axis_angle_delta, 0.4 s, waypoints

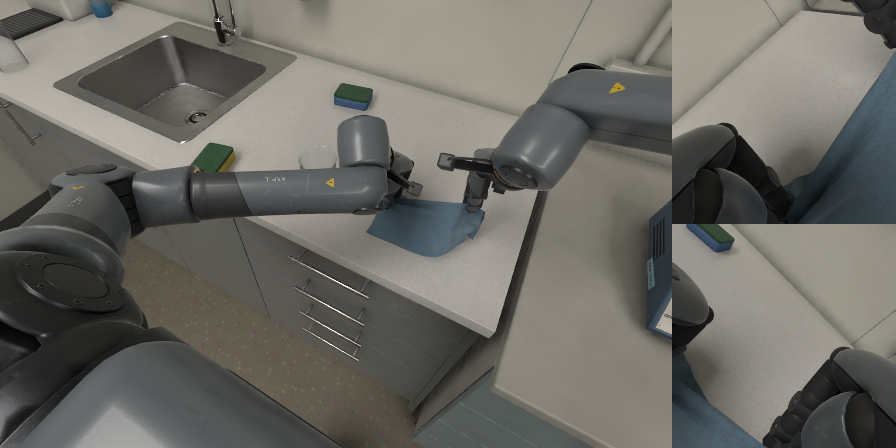R 581 37 108, -1 0 -100, 97 23 -1, 0, tips 15 37 125, 24 47 124, 6 47 125, -14 43 56. L 577 178 38, -1 0 -100, -100 7 1, 0, tips 16 -35 125, 24 -49 124, 6 -48 125, -14 -43 56. Camera 116 38 555, 53 31 -79, 50 -87 0

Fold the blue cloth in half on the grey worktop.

right position: -0.1 -0.1 0.1; thumb: 0.6 3.2 -1.4; index: -0.1 -1.4 -0.6; middle: 0.0 -1.4 -0.8; ring: 0.0 0.0 0.0
left position: 0.0 0.1 0.4; rotation: 0.00 0.00 -1.00 0.5; gripper: 0.0; thumb: 0.4 -3.3 -1.5; index: -0.1 1.5 -0.7; middle: 0.0 1.3 -0.8; ring: 0.0 0.0 0.0
